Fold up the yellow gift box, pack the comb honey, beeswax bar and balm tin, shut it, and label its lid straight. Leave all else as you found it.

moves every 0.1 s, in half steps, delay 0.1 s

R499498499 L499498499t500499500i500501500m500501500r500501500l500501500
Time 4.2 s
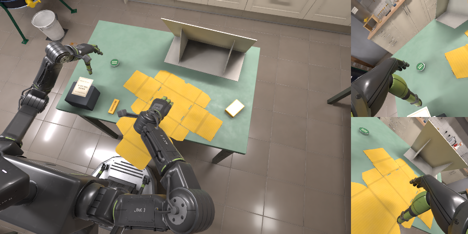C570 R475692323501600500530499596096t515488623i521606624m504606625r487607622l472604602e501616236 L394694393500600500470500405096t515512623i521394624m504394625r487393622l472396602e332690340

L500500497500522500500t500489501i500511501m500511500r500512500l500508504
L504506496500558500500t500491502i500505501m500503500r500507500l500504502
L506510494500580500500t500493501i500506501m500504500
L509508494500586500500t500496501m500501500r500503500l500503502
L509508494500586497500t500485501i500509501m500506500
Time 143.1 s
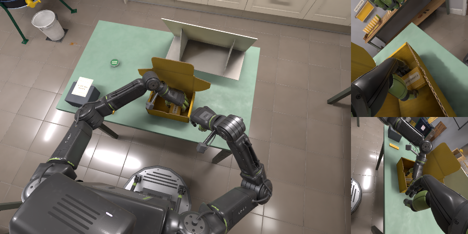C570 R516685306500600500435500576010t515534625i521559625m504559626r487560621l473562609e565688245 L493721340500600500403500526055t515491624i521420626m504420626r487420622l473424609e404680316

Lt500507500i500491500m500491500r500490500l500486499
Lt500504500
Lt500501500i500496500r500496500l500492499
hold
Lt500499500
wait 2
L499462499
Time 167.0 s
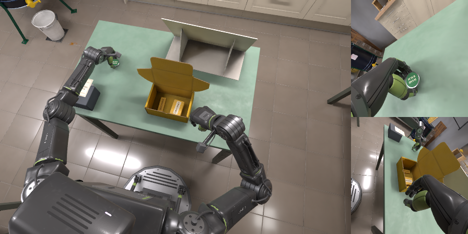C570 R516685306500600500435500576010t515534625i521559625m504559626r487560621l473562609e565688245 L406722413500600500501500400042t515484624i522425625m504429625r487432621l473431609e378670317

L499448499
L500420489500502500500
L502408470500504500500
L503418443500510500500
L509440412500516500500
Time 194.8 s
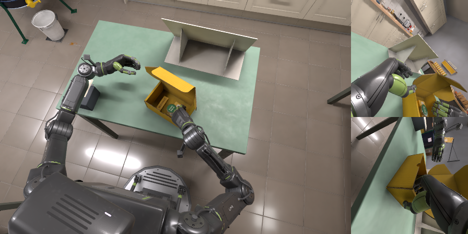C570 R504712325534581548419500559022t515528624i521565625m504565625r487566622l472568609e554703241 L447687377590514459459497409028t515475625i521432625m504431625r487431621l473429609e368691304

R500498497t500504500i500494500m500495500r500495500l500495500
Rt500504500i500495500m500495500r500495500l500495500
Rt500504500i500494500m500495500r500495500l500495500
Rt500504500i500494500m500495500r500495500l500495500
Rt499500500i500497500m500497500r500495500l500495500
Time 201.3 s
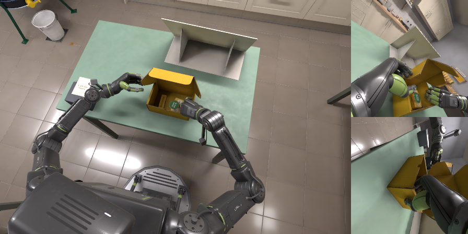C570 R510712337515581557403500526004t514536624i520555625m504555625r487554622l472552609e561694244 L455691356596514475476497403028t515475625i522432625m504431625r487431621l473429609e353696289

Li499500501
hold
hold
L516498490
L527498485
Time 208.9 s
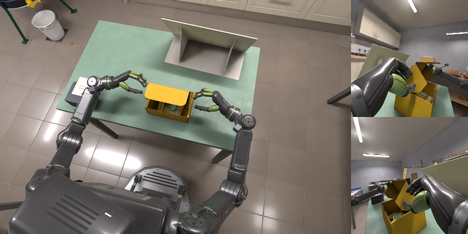C570 R519686335406533509488445583027t515526625i520568626m504569625r487569621l472571610e553704242 L452688356583533454444555438026t515473624i521432625m504432625r487432622l473430609e371700298

R477422511473528481500 L453506558426486531500i500505500m500505500
R446412505485534470500 L460524553426484533500t500496499i500501500m500501500
R429410505490536465500 L477532548428482532500t501491498i500504499m500502499e490450530
R424430505492536463500 L510530535440484528500t500499500i500501500m500501500
R425452506492538463500 L539526523453488524500t500497499i500503499m500502499
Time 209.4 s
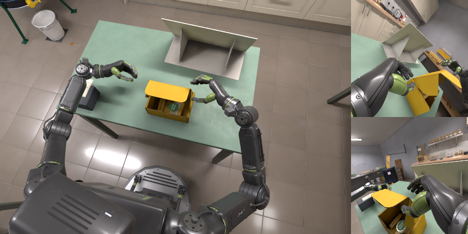C570 R511668338418553522502464593050t515514624i521579626m504579625r487580621l472581610e565690241 L443691370581521446446492416013t515466623i521438625m504438625r487438622l473435609e366689304

R419472509492542460500 L565524512459490521500t499505501i500499500m500500501
R412486513490546456500 L583522505459488521500m500499500
R419494512493544459500 L598522502457488519500
R455494505497526477500 L605522501456488521500i500499501
R489496500499508493500 L598520499459488521500
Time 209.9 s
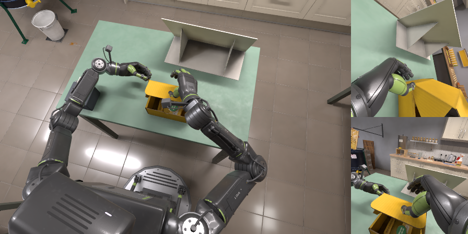C570 R490662342457580542525466591050t515514624i521579626m504579625r487580621l472581610e557677266 L462699374583515447461448424014t515468624i521439625m504438625r487438622l473435609e378683312

L558508496476494513500
R504498496500500500500 L518500496493498504500
hold
R496498499
hold
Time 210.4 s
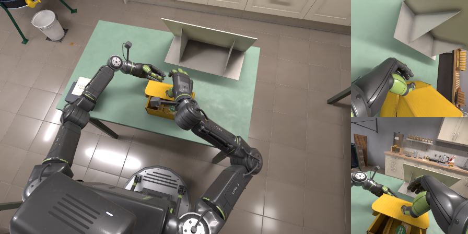C570 R489662342461582543528466590050t515514624i521579626m504579625r487580621l472581610e555676269 L475702374585513448471430435015t515468624i521438626m504438625r487438622l473435609e388680315

hold
hold
R500498500
hold
hold
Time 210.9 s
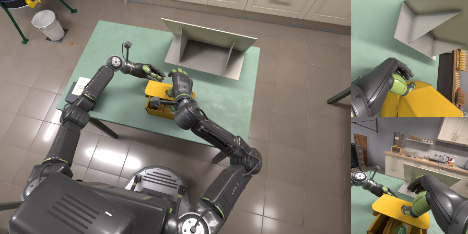C570 R489662343461582543528466590050t515514624i521579626m504579625r487580621l472581610e555676269 L475702374585513448471430435015t515468624i521438626m504438625r487438622l473435609e388680315

R499512501499498501500 L510514482500498500500
R499528501499494501500 L519530468500494500500
R497536494500496500500 L514524472e485518490
R496538484504500499500 L506508486
R492540474507500499500 L501500496
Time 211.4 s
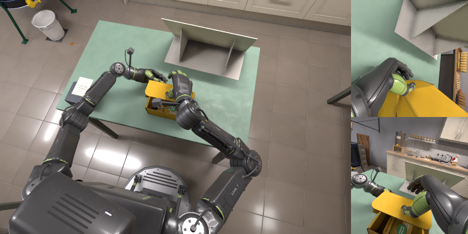C570 R488668342460582542526466590049t515515624i521579626m504579625r487580621l472581610e556681265 L478706369586513451472430434015t515468624i521438626m504438625r487438622l473435609e385684313

R492540469507500499500
R492540469506500497500
R492546472503500497500t499498501e507524470
R493556479500500500500r499496501
R494568486496500501500m499493500r499492501
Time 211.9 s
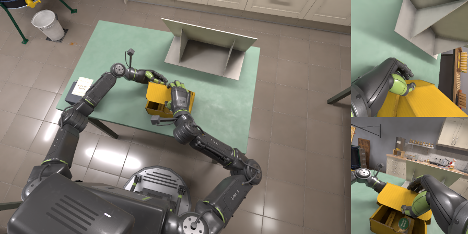C570 R486677335462579549524457587052t515514625i521579626m505582625r489583620l473583609e558688257 L478706369586512451472430434013t516466624i521438626m504438625r487438622l473435609e386684313

R500560506500500500500m499499501r498497501 Lt497504501
R507554518501500499500t500501500m498506503r500499500 Lt496505502
R507538530493500501500m499507503r500501500 Lt496505501l499501500
R510526530480500505500t500503499m500503500 Lt496503501
R507522521474500508500 Lt495503500
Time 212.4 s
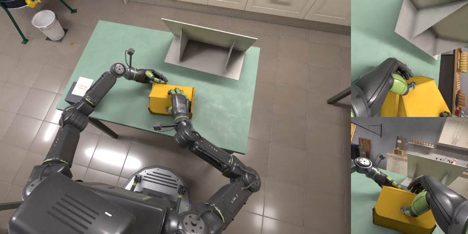C570 R487690338462580546524460589053t515511625i521579626m503579626r488580622l473582610e557692254 L478707370586512451472430434015t517467624i521438626m504438625r487438622l473435609e386684313

R503522509472502508500t499501499i500504500m501504500r500503500l500504500
R500520497474502508500l500503500
R497516489479500507500t499498500i500507500m500507500r499505500l500507499 Lt494504501
R494512483484500504500r499504500l500503500
R493510482489500503500t500497500i500505500m500506500r498504500l500505499e501494504
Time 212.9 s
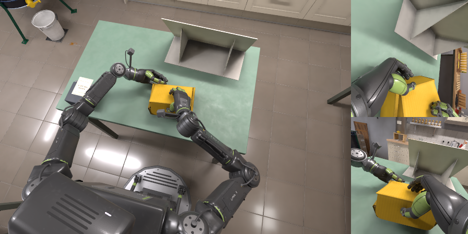C570 R487695338456585529527482595063t514507624i521585626m504585625r488588621l473588609e556690257 L478706370586512451472430434015t516468624i521438626m504438625r487438622l472435609e385684313

R493512482489500503500t500497500r498503500l500503499
R493516484487500504500
R496518487489500503500t501499500r499498500l500501500
R497520489491500503500r499496501 Lt497501499
Rr499494501
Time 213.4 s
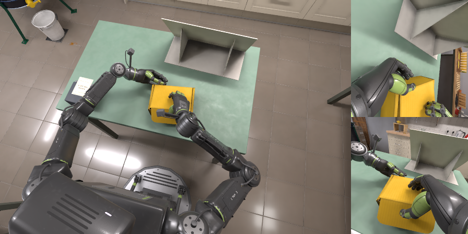C570 R486698335455587521527491596070t515504624i521589626m504589626r487596621l472592608e557690256 L478707370586512451472430434018t513471625i521438626m504438625r487438622l472436609e385684313

R497508494496500501500r499492501
Rr499491501 Lt498499499
Rr499489501
R499502496r499488501 Lt498498500
R497482494r498487501 L504498501t499497500
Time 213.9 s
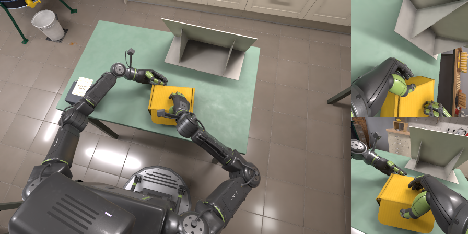C570 R486699334454587521527491596069t515505624i521589626m504589626r488594621l473591608e557690256 L478707369586512451472430434018t514471624i521438626m504438625r487438622l472436609e385684313

R496456496t500506500i500495500m500494500r499490501l500495501 L508498506
R489438497506496500500i500491500m500490500r500494500 L510498504501496499500t500496499
R482436498513492499500t500506500i500496500m500495500r501495500l500495500 L507496501500492500500t501498500
R472436497518490496500t500505500i500496500m500495500l500496500 L504496496501490501500t502499500
R465436495526488495500m500499499l500496500 L503496492501486501500t502500500
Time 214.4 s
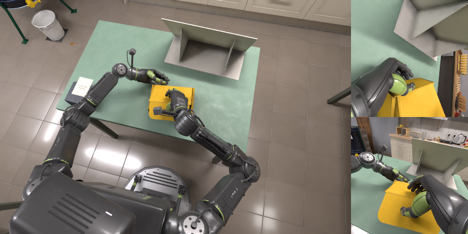C570 R483686334454586523523486596057t515510624i521582626m504582626r487581622l473585609e556686261 L480707371588513454475430433015t513468624i521438626m504438625r487438622l472436609e387684313

R462438495528486495500t500511499i500494499m500496499 L501498490500484500500
R465442495528486495500t500504500i500498500m500499500e493484518 L501498490500486500500
R477464497517492497500t500510499i500494499m500496500 L503498494
R492486497t500496500i500501500m500500501
Rm500501500
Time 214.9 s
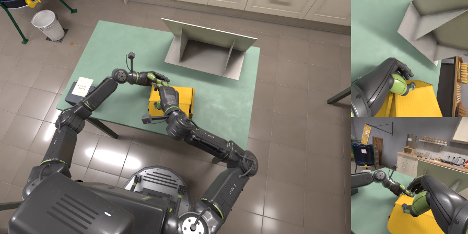C570 R475673334455582536513466593042t515520624i521576625m504578625r488580622l473582609e554682266 L481707369592513463482430430015t515468624i521438626m504438625r487438622l472436609e381686311

Rt500494501
R500500497t500493501i500506501m500505500r500504500l500504500
R500504492501500496500t500483500i500517500m500516500r500516500l500512498
R497508486503502492500t500481501i500522500m500521500r500521500l500516495
R497510483504504490500t500483500m500517500r500517499
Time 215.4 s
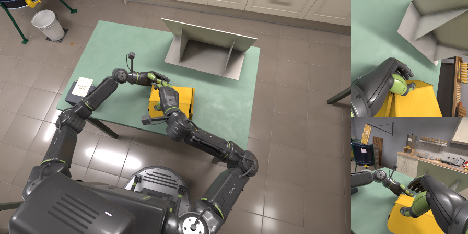C570 R475674333457583537512465593078t515501625i521594626m504593626r487594622l473594607e553683266 L481707369592513463482430431015t515468624i521438626m504438625r487438622l472436609e381686312

R494510483504504490500t500491499r500508499l499507496
R494510483501504490500
R497510483501504490500
R497512483501504490500
R497510483503504492500
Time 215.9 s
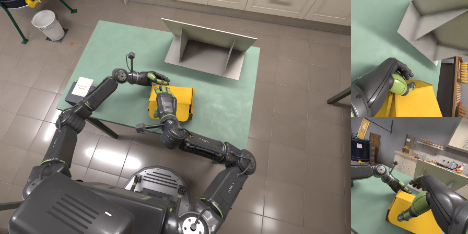C570 R474677329467585541513461591095t515492624i521602625m504602626r487602621l473598606e552684267 L481707369592513463482430431015t515468624i521438626m504438625r487438622l472436609e381686312

R496510484504504490500
R497512486504504490500
R496514487501502493500
R499518490500502494500
R500522494
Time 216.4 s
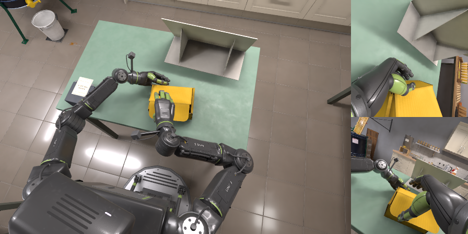C570 R474682326475586544512458590095t515492624i521602625m504602626r487602621l473598606e550685267 L481707369592513463482430431015t515468624i521438626m504438625r487438622l472436609e381686312

R500522497
R500524497
R500524500
R500514500
hold
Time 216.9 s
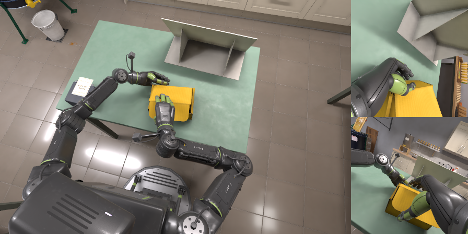C570 R474688326475586544512458590095t515492624i521602625m504602626r487602621l473598606e551689265 L481707369592513463482430431015t515468624i521438626m504438625r487438622l472436609e381686312

hold
hold
hold
R500496497
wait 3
R500500503503500500500 L499498496
R500504506 L499498493
R501506510503500500500e506496497
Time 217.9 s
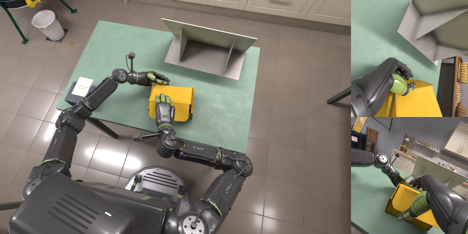C570 R474688327475586545512457589095t515492624i521602625m504602626r487602621l473598606e551689264 L481707369592513463482430431015t515468624i521438626m504438625r487438622l472436609e381686311

R503504514
R504502518503500500500
R504504521504500499500t500502500i500499500r500498500l499502499
R504506521t500507502i500497501m500499500r500494500l500499500
R504508521503500500500t500513502i499495501m500498500r500495500
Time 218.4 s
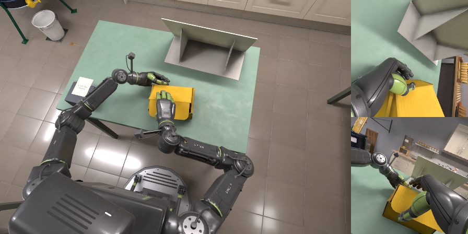C570 R475690332475585547512455588094t516492624i521601626m504601626r487600621l473597606e551689264 L481707369592513463482430431015t515468624i521438626m504438625r487438622l472436609e381686311

R503508523506500500500t500523503i499490502m500495500
R504508524t500523502i499490502m500495500
R504508524504500499500t500532500i500487502m500493500r500495501
R505510526t500531499i500486501r500494501l498501500 L501498496t498503501
R505514528501502501500t501531498i500485500m500494500r500494501l498498501 L501498496499500499500l499502499
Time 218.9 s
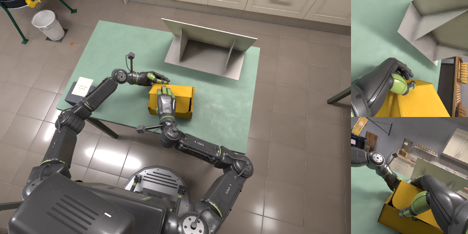C570 R476691339476583551510450586078t516502626i521594627m504596625r488596622l474597606e551690263 L481707369592513464482431430011t518464623i521438626m504438625r487438622l473434610e381686311

R505514528m500494500l498495502 Lt495507502
R503514517l498495502 Lt494508502
Rt501527498r500496500l498497501 Lt493510502l499504499
R503516503t501524498i499488501l498497502 Lt492511502
R503516503493500504500t501521499i499489501m500497501 Lt491512502
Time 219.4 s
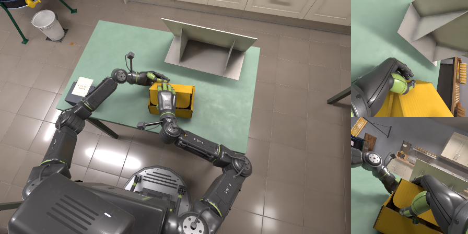C570 R476691342477581554511447584073t515506626i522593626m504594625r488594622l474596606e550690264 L481706370592512464482431430010t519463624i521438626m504438625r487438622l472434609e381686311

Rt502519499i499490501l498495502 Lt491512502l500504500
R501514501t501515500i499494501m500499500r500499500l498498501 Lt490512502
R500502494499502504500t500505500i500499500m500501499r500501500l500499500 L501500493t492509501l500503500
R497490483506502503500t499492500i501506499m500503499r500503500l501504498 Lt494507500l500501500
R495480474510500501500t499489500i501507499m500504500r500504500l502503499e506500494 Lt496505500l500498500
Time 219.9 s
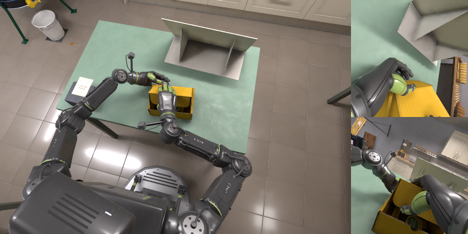C570 R476692341478581554512447584067t516509626i521590627m504593625r488593622l473596606e550691263 L481707369592512464482430431020t512473625i521438626m504438625r487438622l472438609e381686311

R493476473508500500500t499497500i500501500m500499500r500499500l500501500 Lt497503499
R496474473506500500500t499500500i500498500m500499500r500499500 Lt499501500
R496472473504498501500t499492498i499499499m500495500r500496500l498499501 Lt499500500
R496470470500498503500l499497502 Lt500499500
R497466469497498506500i500495499m500495500r500495500l499491503 Lt501498500
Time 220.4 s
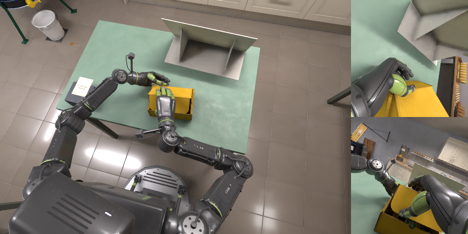C570 R475685334476578558511443582078t515498625i521592626m504591625r488591622l472596607e551690263 L481707369592512463482430431020t512473625i521438626m504438625r487438622l473436609e381686311

R497466469490496510500t500497500i500497500m500495500r500495500 Lt501497499
R500464475483494514500i500491500m500490500r500490500l500491502 Lt502497499
R501462490479492515500t500506501i500499500m499500500r500495500l500496500 Lt502496499
R503464506479492515500t500517501i500495500m500499500l500498500e511466514
R504470524480494514500t500509500i500496500m500496500r500497500l500497500e507468516
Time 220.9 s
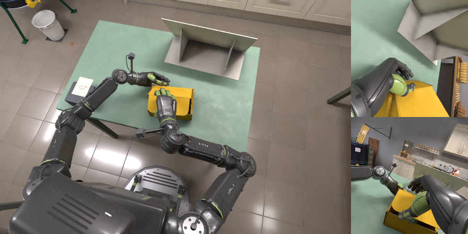C570 R474676330463582543513458590069t515501625i521585626m504586625r488583622l472585609e553684266 L481707369592512463482430431016t514469624i521438626m504438625r487438622l473436609e381686311

R507478535484496510500t500507499m500495500e501476516 Lt501499500
R504488524491498506500t500506499i500496500m500495500
Rt500505500i500496500
R500496497t501518498i500488498m500493499
Rt500503500i500498500m500499500
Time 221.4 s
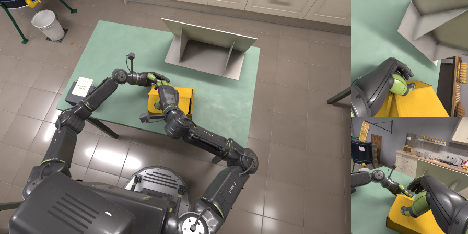C570 R475673335458583536513466593048t515514625i521576625m504578625r488580622l472582609e553680268 L481707369592512463482430431015t515468624i521438626m504438625r487438622l473436609e381686311

R500502497t500497500i500506500m500504500r500502500l500502500 L500498497
R500520497504500499500 L500500494
R500536497507500499500t500494500i500506500r500503500l500503500 L499502490
R501538501511500500500m500502500 L497502491
R501536507516500499500i500502500r500502500
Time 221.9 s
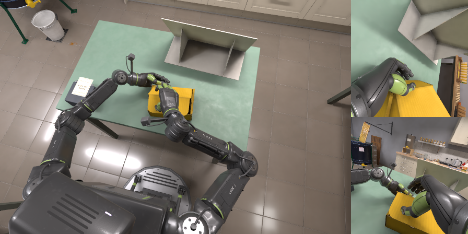C570 R475679335458581541513461591056t515511624i521582625m504582625r488583622l472586609e554685264 L481707368592512463482430431015t516468624i521438626m504438625r487438622l473436609e380687311

R501534513514500497500i500501500m500501500
R503530517513500499500 L500498497
R503526520 Lt499501501
R503524523
R503520523497500500500t499501500 Lt498501501
